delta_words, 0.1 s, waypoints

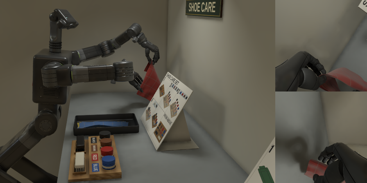R 19 489 1901, 65 76 7, -18 6 98, 39, tips 15 20 124, 21 74 126, 4 74 125, -12 76 122, -28 77 110. L 90 324 1938, 5 98 20, -99 2 15, 0, tips 15 -40 124, 21 -55 125, 4 -55 125, -13 -50 122, -27 -52 109. Base. Camera 602, 0 25 97, 100 0 0

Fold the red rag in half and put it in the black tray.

R right 3 down 3 open 1t500499500i500500500m500500500r500500500l500500500 L right 0 close 1t500500500i500501500m500500500r500500500l500500500 B500500500
